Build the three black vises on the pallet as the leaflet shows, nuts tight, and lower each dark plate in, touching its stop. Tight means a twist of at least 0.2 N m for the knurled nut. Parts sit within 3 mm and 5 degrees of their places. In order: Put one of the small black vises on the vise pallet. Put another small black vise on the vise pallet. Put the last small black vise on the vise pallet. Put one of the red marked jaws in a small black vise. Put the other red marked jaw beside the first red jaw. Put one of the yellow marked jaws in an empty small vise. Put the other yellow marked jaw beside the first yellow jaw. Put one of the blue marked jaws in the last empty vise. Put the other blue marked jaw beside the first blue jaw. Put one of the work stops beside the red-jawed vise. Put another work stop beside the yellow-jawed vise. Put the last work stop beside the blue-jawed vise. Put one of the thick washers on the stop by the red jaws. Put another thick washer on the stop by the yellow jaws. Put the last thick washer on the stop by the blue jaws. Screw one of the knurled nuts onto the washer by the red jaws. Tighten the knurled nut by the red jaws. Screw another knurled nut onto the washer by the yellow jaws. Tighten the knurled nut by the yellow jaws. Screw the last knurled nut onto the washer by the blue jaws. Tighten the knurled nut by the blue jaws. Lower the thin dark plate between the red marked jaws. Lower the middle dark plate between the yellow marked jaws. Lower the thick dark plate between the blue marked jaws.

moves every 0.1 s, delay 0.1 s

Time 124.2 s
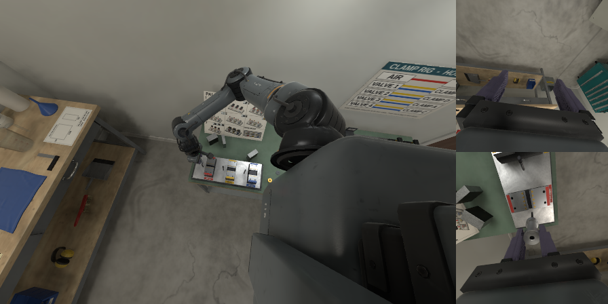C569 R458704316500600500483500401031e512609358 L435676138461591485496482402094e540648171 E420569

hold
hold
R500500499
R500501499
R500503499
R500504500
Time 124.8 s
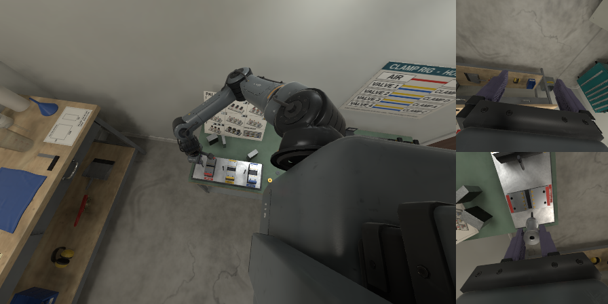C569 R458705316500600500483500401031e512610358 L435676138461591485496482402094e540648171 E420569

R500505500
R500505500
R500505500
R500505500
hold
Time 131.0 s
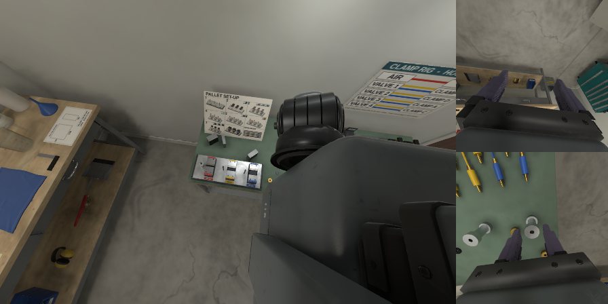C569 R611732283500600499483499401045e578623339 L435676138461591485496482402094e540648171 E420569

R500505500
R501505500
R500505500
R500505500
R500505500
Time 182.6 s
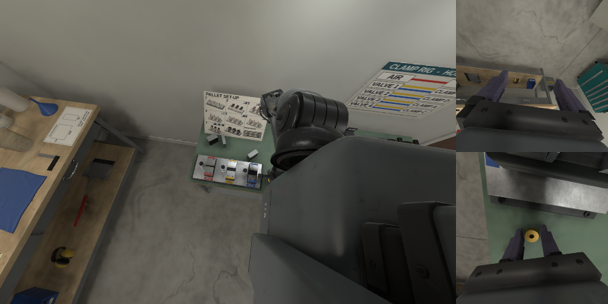C569 R566748295500600500482500598026e545626350 L435676138461591485496482402094e540648171 E420569

hold
hold
R500495500
R500486500
R499472501500499500500
R495458501
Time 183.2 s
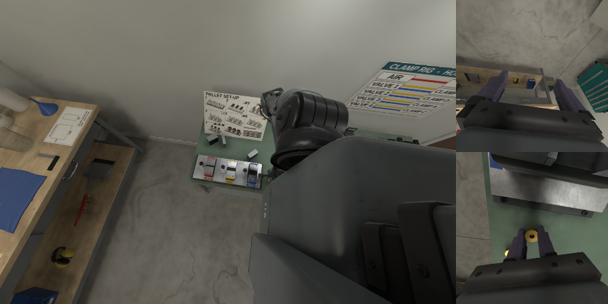C569 R566744295500600500482500598025e545623353 L435676138461591485496482402094e540648171 E420569

R487450503500496500500
R479448504500492500500e504464525
R466455506500489500500e503462524
R454467509500486500500
R445479510499484500500
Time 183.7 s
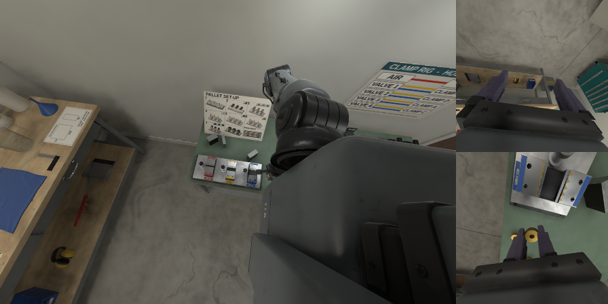C569 R554718297500600500468500595025e545604366 L435676138461591485496482402094e540648171 E420569

R442488511499483500500
R441492512500483500500
R440492512500482500500
R441492512500481500500
R442493512501481499500
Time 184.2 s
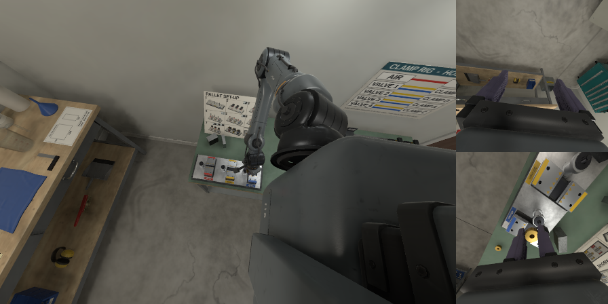C569 R521712303499600499439500579025e535597369 L435676138461591485496482402094e540648171 E420569

R441493511501481499500e467502496
R441493511500481500500e467499495
R441493512500482500500
R442493512500483500500
R441493511500485500500
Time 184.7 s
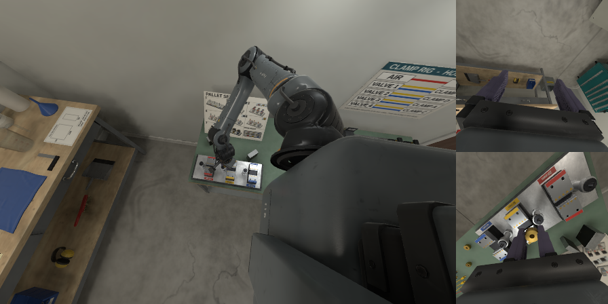C569 R489708310500600500415500552025e518597366 L435676138461591485496482402094e540648171 E420569

R442495511501487500500
R447503510501489500500
R454514508500493500500
R468521506500496500500
R484522503
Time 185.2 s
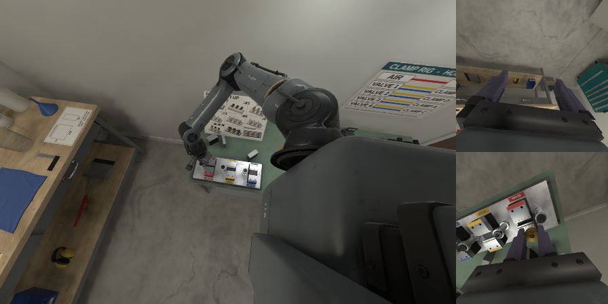C569 R460710316501600500406501534025e503601359 L435676138461591485496482402094e540648171 E420569

R496517501
hold
hold
hold
hold
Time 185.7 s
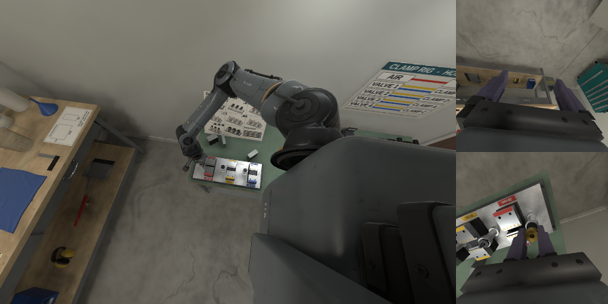C569 R458716316500600500406500533025e502603357 L435676138461591485496482402094e540648171 E420569

R500500500
R500501500
R500502500
R500503500
R500504500
R500504500
R500504500
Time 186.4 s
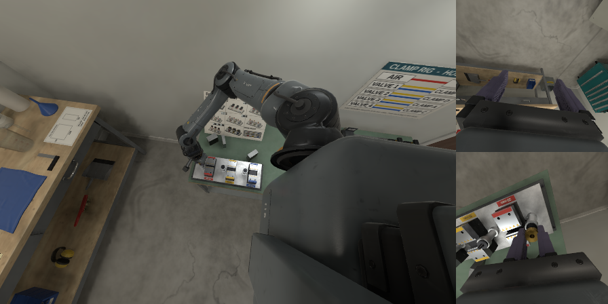C569 R458718316500600500406500533025e502604357 L435676138461591485496482402094e540648171 E420569

R500505500
R500505500
R500504500
R500503500
hold
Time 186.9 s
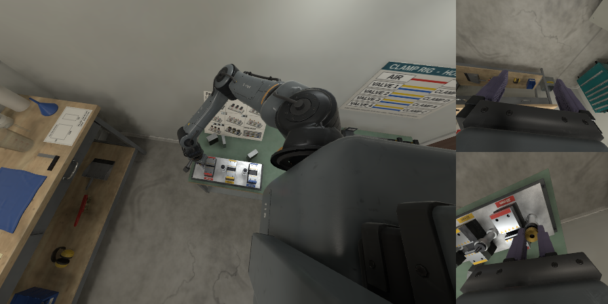C569 R458720316500600500406500533025e502605356 L435676138461591485496482402094e540648171 E420569

hold
R500502501500524500500
R500502501500548500500
R500502500500556500500
R500502500500557500500
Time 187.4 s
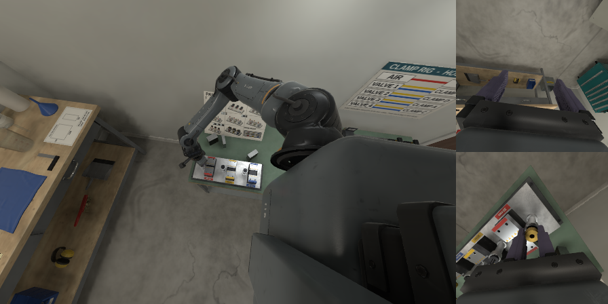C569 R458720316500600500439500579025e504608356 L435676138461591485496482402094e540648171 E420569

R500502500500558500500
R500502500500557500500
R500502500500557500500
R500502500500557500500
R500502500500557500500e507508498
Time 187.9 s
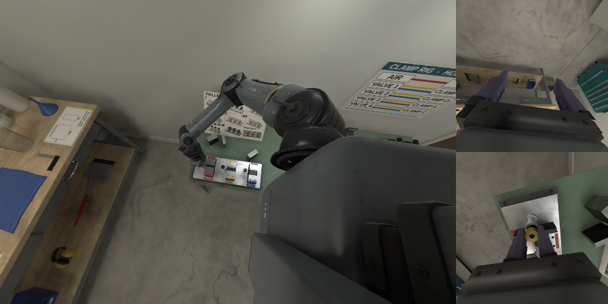C569 R458720316500600500541500591025e510613354 L435676138461591485496482402094e540648171 E420569

R500502500500558500500
R500502500500558500500
R500502500500557500500
R500502500500557500500
R500502500500557500500
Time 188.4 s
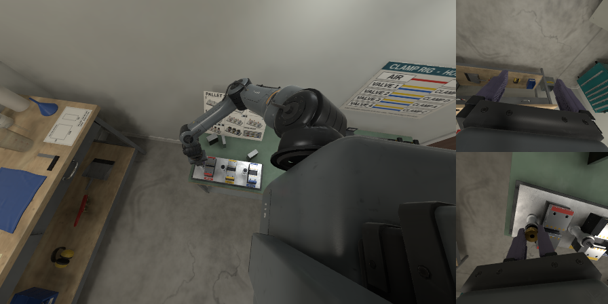C569 R458720316500600500600500505025e514618353 L435676138461591485496482402094e540648171 E420569

R500502500500557500500
R500502500500557500500
R500502500500557500500
R500502500500558500500
R500502500500557500500
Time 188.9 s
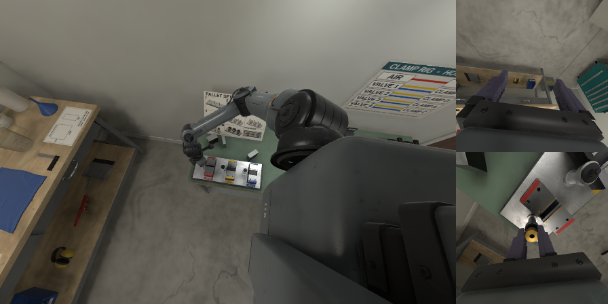C569 R458720316500600500560500420025e518623350 L435676138461591485496482402094e540648171 E420569

R500502500500557500500
R499502500500558500500
R499502500500557500500e507510490
R499502500500557500500
R500502500500557500500
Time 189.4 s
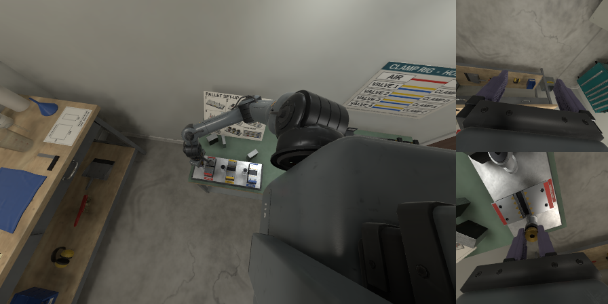C569 R458720316500600500448500415025e524630344 L435676138461591485496482402094e540648171 E420569

R500502500500557500500
R500502500500554500500
R500502500500534500500
hold
hold
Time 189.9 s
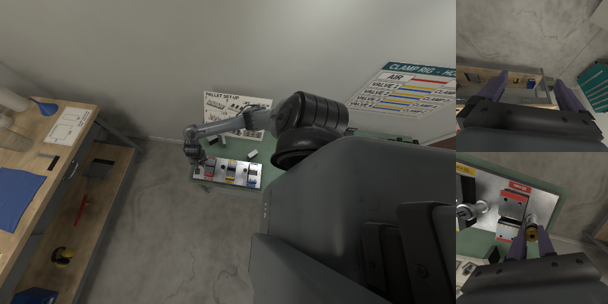C569 R458720316500600500404500471025e527635338 L435676138461591485496482402094e540648171 E420569

hold
R500500500
hold
hold
hold
R500500500500500500515
R500500500500500500508
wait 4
R500500500500491500500
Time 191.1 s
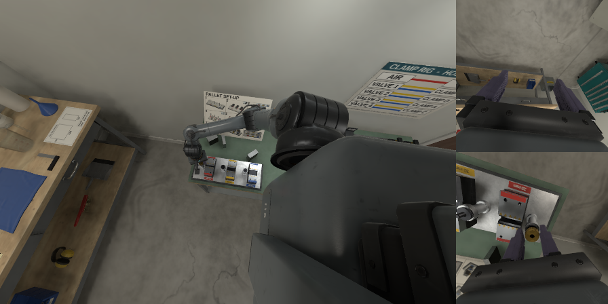C569 R458720316500600500404500471033e527635338 L435676138461591485496482402094e540648171 E420569

R500501500500469500500
R499502501500451500500
R500501501500445500500
R500500500500444500500
R500500500500444500500
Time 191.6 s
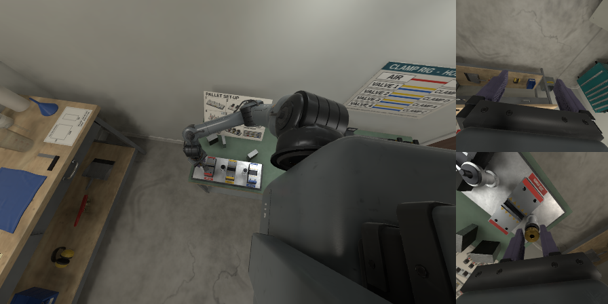C569 R458721316500600500450500414033e524630344 L435676138461591485496482402094e540648171 E420569

R500500500500444500500
R501500500500444499500
R500500500500444500500
R499500500500444500500
R500500500500443500500
